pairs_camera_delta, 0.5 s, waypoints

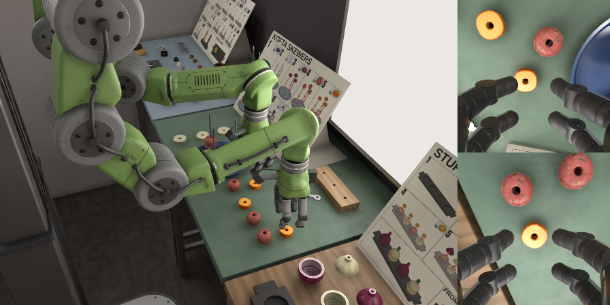R 142 150 1025, 0 80 60, -9 -59 80, 34, tips 19 -25 147, 18 25 147, -18 25 147, -18 -25 146. L 66 28 1166, -1 80 60, -60 -48 64, 29, tips 18 22 146, 18 -23 147, -18 -23 147, -18 23 147. Base. Camera 795, -1 -80 -59

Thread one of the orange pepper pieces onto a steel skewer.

R: position x=+0 y=+0 z=+0 rotation rx=-0.3 ry=+0.2 rz=-0.2 index index_x=+0 index_y=+0 index_z=+0 middle middle_x=+0 middle_y=+0 middle_z=+0 ring ring_x=+0 ring_y=-1 ring_z=+0 | L: position x=+6 y=+16 z=+2 rotation rx=-0.4 ry=+1.5 rz=+0.0 grip=+1 thumb thumb_x=+0 thumb_y=+0 thumb_z=+0 index index_x=+0 index_y=+0 index_z=+0 middle middle_x=+0 middle_y=+0 middle_z=+0 ring ring_x=+0 ring_y=+0 ring_z=+0 | base forward=+0 left=+0 turn_left=+0.0
